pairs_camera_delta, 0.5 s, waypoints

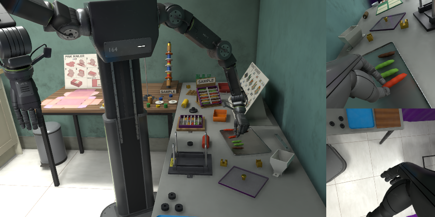R -360 4 768, -32 45 83, 41 86 -30, 81, tips 13 -10 103, 18 89 104, 3 90 105, -11 90 102, -24 88 86. L 381 138 1432, -19 93 31, -26 -35 90, 0, tips 13 -30 105, 13 -49 105, 5 -37 59, -9 -34 53, -18 -33 47. Base. Camera 716, -6 -93 -37

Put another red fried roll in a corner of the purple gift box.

R: position x=+0 y=+0 z=+0 | L: position x=-42 y=-68 z=-1 rotation rx=-3.0 ry=+15.5 rz=+2.3 grip=-1 thumb thumb_x=+1 thumb_y=-4 thumb_z=-1 index index_x=+0 index_y=+3 index_z=-1 middle middle_x=+0 middle_y=+0 middle_z=+0 ring ring_x=+0 ring_y=+0 ring_z=+0 little little_x=+0 little_y=+0 little_z=+0
